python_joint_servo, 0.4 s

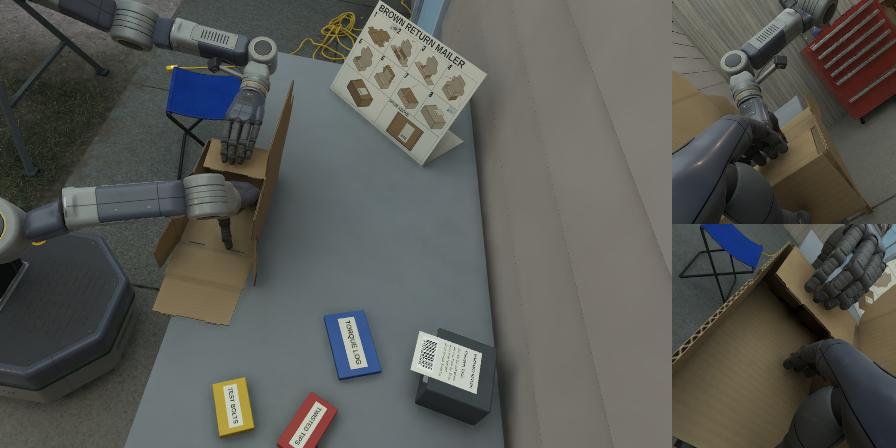R joints 14 68 -68 42 93 -66 -75, 632 -43 835, 15 2 -99, 4 100 2, 96, tips 15 -12 122, 20 101 125, 5 107 125, -12 107 122, -28 104 103. L joints 24 61 -47 36 108 -89 -93, 586 104 884, -1 -52 -85, 3 85 -52, 66, tips 15 -7 124, 21 -87 126, 4 -89 126, -13 -87 122, -28 -89 109. Torso joints 539. Base. Camera 793 -675 1663, 4 63 -77, 98 12 15
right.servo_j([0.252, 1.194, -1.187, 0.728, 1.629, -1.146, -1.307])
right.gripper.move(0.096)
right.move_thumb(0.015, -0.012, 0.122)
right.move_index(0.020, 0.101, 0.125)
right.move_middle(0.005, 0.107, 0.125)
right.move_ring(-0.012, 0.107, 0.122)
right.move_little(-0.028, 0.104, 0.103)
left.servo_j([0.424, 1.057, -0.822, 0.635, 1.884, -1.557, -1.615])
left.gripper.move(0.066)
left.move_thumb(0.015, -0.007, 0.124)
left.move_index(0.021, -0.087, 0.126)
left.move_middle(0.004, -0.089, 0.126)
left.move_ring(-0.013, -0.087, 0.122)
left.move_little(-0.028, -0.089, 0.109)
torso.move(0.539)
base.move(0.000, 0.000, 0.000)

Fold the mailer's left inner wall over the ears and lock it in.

right.servo_j([0.238, 1.183, -1.196, 0.703, 1.621, -1.141, -1.320])
right.gripper.move(0.086)
right.move_thumb(0.016, -0.007, 0.123)
right.move_index(0.022, 0.092, 0.127)
right.move_middle(0.005, 0.106, 0.125)
right.move_little(-0.028, 0.104, 0.102)
left.servo_j([0.416, 1.062, -0.843, 0.636, 1.849, -1.538, -1.608])
left.gripper.move(0.065)
left.move_thumb(0.015, -0.006, 0.124)
left.move_index(0.022, -0.086, 0.125)
left.move_middle(0.004, -0.087, 0.126)
left.move_little(-0.028, -0.090, 0.109)
torso.move(0.538)
